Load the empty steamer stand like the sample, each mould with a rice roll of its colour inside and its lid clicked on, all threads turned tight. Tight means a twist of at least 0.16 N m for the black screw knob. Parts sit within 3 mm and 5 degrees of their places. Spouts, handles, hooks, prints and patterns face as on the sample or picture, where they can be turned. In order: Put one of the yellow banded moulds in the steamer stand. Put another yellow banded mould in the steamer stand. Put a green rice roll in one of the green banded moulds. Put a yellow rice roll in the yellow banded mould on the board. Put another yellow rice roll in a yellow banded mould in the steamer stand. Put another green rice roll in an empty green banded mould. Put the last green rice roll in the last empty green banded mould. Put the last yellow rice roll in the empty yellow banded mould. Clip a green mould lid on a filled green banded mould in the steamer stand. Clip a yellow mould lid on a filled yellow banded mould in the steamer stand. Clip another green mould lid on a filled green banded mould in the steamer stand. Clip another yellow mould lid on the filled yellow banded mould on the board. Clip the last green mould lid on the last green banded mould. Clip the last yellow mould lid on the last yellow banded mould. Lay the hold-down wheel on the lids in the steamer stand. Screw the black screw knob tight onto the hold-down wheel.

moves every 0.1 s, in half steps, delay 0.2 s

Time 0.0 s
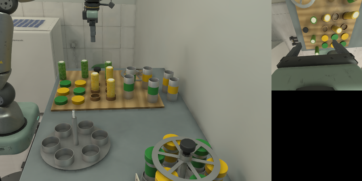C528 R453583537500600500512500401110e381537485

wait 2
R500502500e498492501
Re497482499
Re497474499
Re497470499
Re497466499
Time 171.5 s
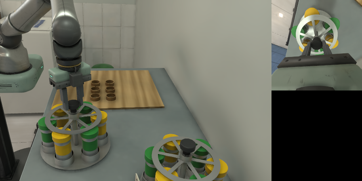C528 R456602412501600499577500564038e424527495

R500498500500446500500
R500500500500420500500
R500500500500402500500
R500500500502394499500
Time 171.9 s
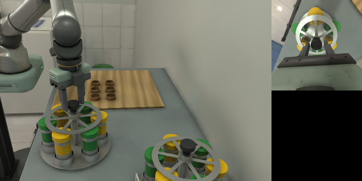C528 R456602412501600499566500575050e423526495

R500500500502392499500
R500500500500392500500
R500498500500392500500
R498500501500392500500
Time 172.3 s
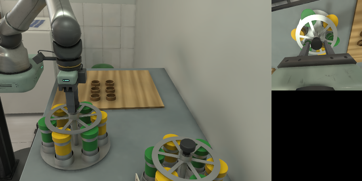C528 R456602412501600501486499599050e418523491

R500500500500394500500
R500500500500394500500
R499500498500392500500
R500500500500392500500
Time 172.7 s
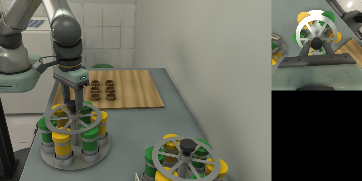C528 R456602412500600501418500557050e413521488

R500500500500400500500
R500500500500440500500
R500500500500480500500
hold
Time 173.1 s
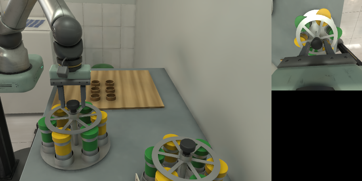C528 R456602412499600500402500479050e409519485

hold
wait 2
R499500498
hold
hold
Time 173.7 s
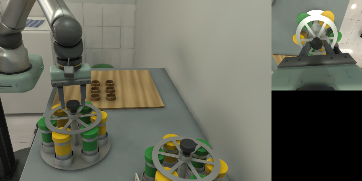C528 R456602412499600500404500471050e409519485

hold
R500500500500454500500
R500500500500408500500
R499500498500394500500
